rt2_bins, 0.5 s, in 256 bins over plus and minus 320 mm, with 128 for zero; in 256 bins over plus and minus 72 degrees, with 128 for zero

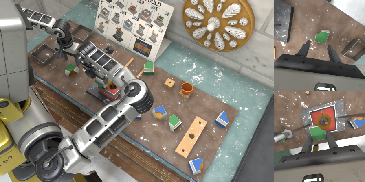R 373 76 1007, 16 5 -99, 28 -96 0, 44. L 339 287 953, 0 0 -100, -48 88 1, 58. Base. Camera 96 -516 1893, 34 42 -84, 78 -62 0

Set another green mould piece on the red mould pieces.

0 129 128 127 128 128 128 178 127 129 124 128 128 128 120 128 128 128
